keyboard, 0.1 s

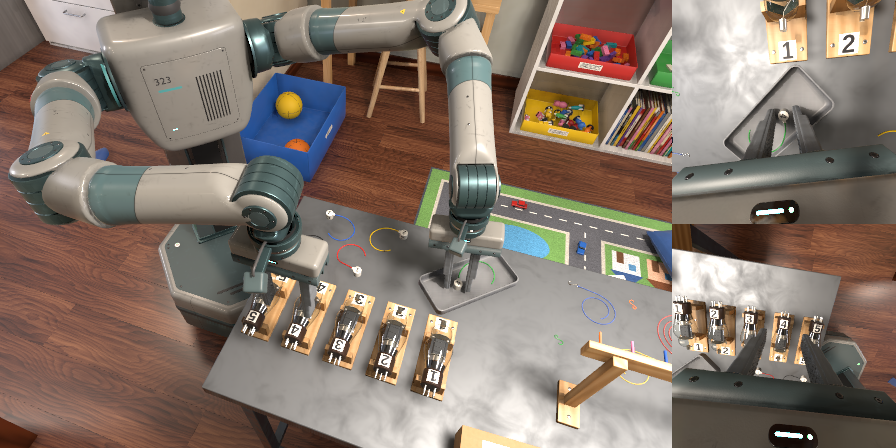R -80 643 350, 0 100 0, -94 0 33, 59. L 248 796 479, 8 99 -12, -96 11 27, 30. Camera 817, 0 78 62, 100 1 0

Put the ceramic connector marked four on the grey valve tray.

L> r9 w1 z4
